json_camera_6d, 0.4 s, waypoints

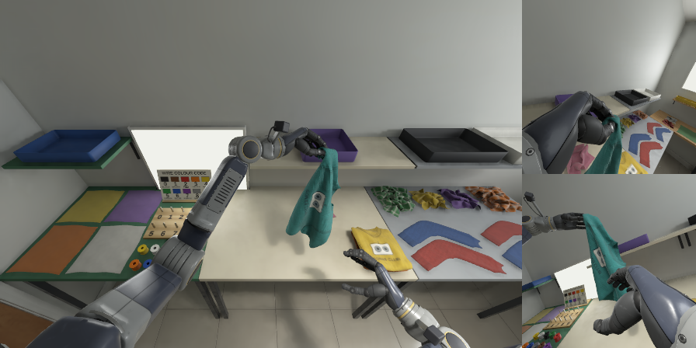R 256 284 563, -87 -1 49, 23 -89 40, 74, tips 15 2 124, 21 91 125, 4 91 125, -12 92 122, -27 89 109. L 178 -62 554, 86 46 24, -31 82 -49, 0, tips 16 -47 121, 21 -61 126, 4 -59 124, -12 -54 122, -28 -57 109. Base. Head 0 40. Camera 1662, 0 -77 -64
{"right": {"position": [0.256, 0.284, 0.563], "rotation": [-0.429, -0.461, -0.776, 0.234, -0.887, 0.398], "gripper": 0.074, "thumb": [0.015, 0.002, 0.124], "index": [0.021, 0.091, 0.125], "middle": [0.004, 0.091, 0.125], "ring": [-0.012, 0.092, 0.122], "little": [-0.027, 0.089, 0.109]}, "left": {"position": [0.178, -0.062, 0.554], "rotation": [0.417, -0.346, -0.840, -0.305, 0.818, -0.488], "gripper": 0.000, "thumb": [0.016, -0.047, 0.121], "index": [0.021, -0.061, 0.126], "middle": [0.004, -0.059, 0.124], "ring": [-0.012, -0.054, 0.122], "little": [-0.028, -0.057, 0.109]}, "base": [0.000, 0.000, 0.000], "head": [0.002, 0.697]}

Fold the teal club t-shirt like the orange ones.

{"right": {"position": [0.256, 0.285, 0.562], "rotation": [-0.429, -0.462, -0.776, 0.233, -0.887, 0.398], "gripper": 0.073, "thumb": [0.015, 0.003, 0.124], "index": [0.021, 0.092, 0.125], "middle": [0.004, 0.092, 0.125], "ring": [-0.013, 0.093, 0.122], "little": [-0.028, 0.093, 0.108]}, "left": {"position": [0.182, -0.062, 0.553], "rotation": [0.413, -0.347, -0.842, -0.309, 0.816, -0.488], "gripper": 0.000, "thumb": [0.018, -0.064, 0.112], "index": [0.020, -0.043, 0.120], "middle": [0.004, -0.054, 0.122], "ring": [-0.012, -0.055, 0.122], "little": [-0.028, -0.057, 0.109]}, "base": [0.000, 0.000, 0.000], "head": [0.002, 0.698]}
